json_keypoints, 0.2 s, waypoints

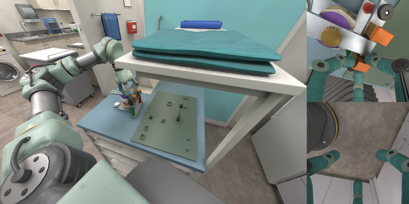R 234 -440 57, 0 0 -100, -3 -100 0, 70, tips 0 -43 147, 38 22 147, -37 21 147. L 408 411 138, 6 -24 -97, 98 -18 10, 22, tips 0 22 145, 12 -7 142, -18 -9 146. Base. Head 34 40. Camera 93 48 482, 63 43 -65, 56 -83 0
{"right": {"points": [233.8, -439.8, 176.7, 235.1, -395.0, 56.6, 232.1, -485.4, 56.8], "thumb": [0.0, -42.9, 146.6], "index": [37.8, 22.1, 146.9], "middle": [-37.3, 21.5, 146.7]}, "left": {"points": [400.8, 439.6, 254.5, 428.2, 407.4, 140.3, 387.6, 414.8, 136.0], "thumb": [0.0, 21.6, 145.4], "index": [12.4, -6.5, 142.4], "middle": [-18.4, -9.5, 145.9]}, "base": [0.0, 0.0, 0.000], "head": [0.599, 0.699]}

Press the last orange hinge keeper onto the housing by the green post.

{"right": {"points": [234.0, -440.4, 176.3, 235.3, -395.8, 56.1, 232.1, -486.1, 56.6], "thumb": [0.0, -43.0, 146.6], "index": [37.3, 21.8, 146.3], "middle": [-37.5, 20.7, 146.9]}, "left": {"points": [400.7, 438.3, 254.9, 430.9, 406.5, 140.8, 385.8, 414.8, 135.9], "thumb": [0.0, 21.7, 145.3], "index": [17.4, -9.5, 144.4], "middle": [-20.4, -10.5, 146.0]}, "base": [0.7, 0.5, 0.001], "head": [0.588, 0.701]}
